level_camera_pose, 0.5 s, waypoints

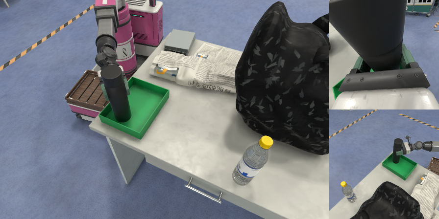R -180 570 535, 34 14 -93, -94 0 -34, 69. Camera 720, -1 78 62, 100 1 0
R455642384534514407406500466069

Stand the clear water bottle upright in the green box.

R455643385534514407406500465094
